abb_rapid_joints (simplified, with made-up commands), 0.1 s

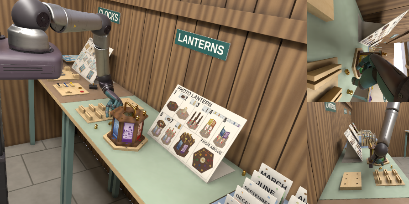R joints -32 94 16 58 119 -82 -72, 450 167 49, -45 -50 -74, 71 -70 5, 16, tips 15 25 124, 15 69 125, 7 43 75, -10 40 66, -22 39 60. Torso joints 977. Base. Camera -32 -948 646, 51 78 -37, 86 -48 16
MoveAbsJ [-32.1,94.3,15.7,57.9,119.0,-82.3,-72.4], v10, fine, tool0;
g_MoveTo 16.2;
Set_thumb [15.5,24.9,124.0];
Set_index [15.1,68.8,125.3];
Set_middle [6.6,43.4,74.7];
Set_ring [-10.2,39.9,65.7];
Set_little [-21.6,38.7,60.1];
Set_torso [976.7];
Set_base [0.0,0.0,0.0];

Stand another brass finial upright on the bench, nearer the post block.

MoveAbsJ [-32.2,95.0,15.7,57.1,118.9,-82.3,-72.4], v40, fine, tool0;
g_MoveTo 17.1;
Set_thumb [15.6,24.5,124.7];
Set_index [15.3,69.8,125.6];
Set_ring [-10.2,39.8,65.7];
Set_little [-21.1,38.0,59.9];
Set_base [0.0,-0.1,0.0];
